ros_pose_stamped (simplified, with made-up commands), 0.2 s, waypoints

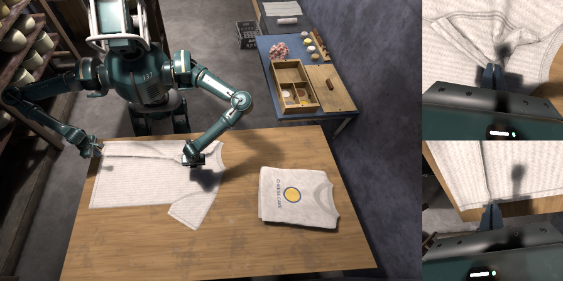R 274 -293 63, -11 0 -99, 99 -1 -11, 3. L 375 221 36, -14 0 -99, 2 100 -1, 4. Base. Camera 857 296 1060, -52 2 -85, 7 100 -3
right_pose: {position: {x: 0.2739, y: -0.2930, z: 0.0625}, orientation: {x: -0.709, y: -0.703, z: 0.038, w: 0.037}}
right_gripper: {position: 0.0028}
left_pose: {position: {x: 0.3754, y: 0.2209, z: 0.0364}, orientation: {x: -0.011, y: -0.997, z: 0.002, w: 0.072}}
left_gripper: {position: 0.0040}
base: {forward: 0.0000, left: 0.0000, turn_left: 0.000}

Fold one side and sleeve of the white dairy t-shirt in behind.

right_pose: {position: {x: 0.2739, y: -0.2932, z: 0.0629}, orientation: {x: -0.709, y: -0.703, z: 0.038, w: 0.037}}
right_gripper: {position: 0.0064}
left_pose: {position: {x: 0.3804, y: 0.2206, z: 0.0614}, orientation: {x: -0.011, y: -0.997, z: 0.002, w: 0.079}}
left_gripper: {position: 0.0054}
base: {forward: -0.0005, left: -0.0004, turn_left: 0.000}
